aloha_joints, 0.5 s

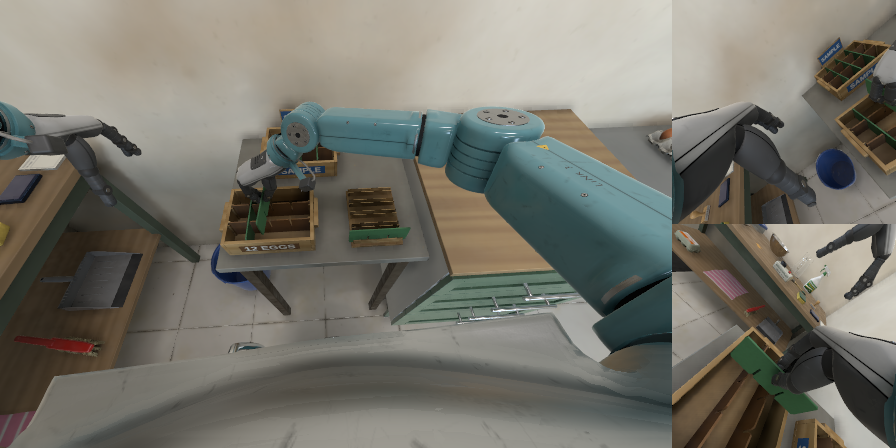R joints 79 6 -91 72 91 -43 -29, 477 124 66, 8 9 -99, 4 100 9, 0, tips 15 41 124, 20 54 125, 4 53 126. L joints 41 66 -22 126 58 -87 41, 451 334 203, 0 0 -100, -100 0 0, 96, tips 15 12 123, 21 -106 124, 4 -106 125. Torso joints 364. Camera 117 -8 516, 51 -6 -86, -12 -99 0
[0.718, 1.158, -0.380, 2.194, 1.011, -1.521, 0.716, 1.00, 0.015, 0.012, 0.123, 0.021, -0.106, 0.124, 0.004, -0.106, 0.125, 1.379, 0.098, -1.585, 1.258, 1.584, -0.744, -0.504, 0.00, 0.015, 0.041, 0.124, 0.020, 0.054, 0.125, 0.004, 0.053, 0.126, 0.364]

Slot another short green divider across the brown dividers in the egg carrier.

[0.718, 1.158, -0.380, 2.194, 1.010, -1.521, 0.716, 1.00, 0.015, 0.012, 0.123, 0.021, -0.106, 0.124, 0.004, -0.106, 0.125, 1.337, 0.078, -1.567, 1.199, 1.625, -0.771, -0.665, 0.00, 0.015, 0.053, 0.120, 0.021, 0.048, 0.123, 0.004, 0.048, 0.123, 0.364]
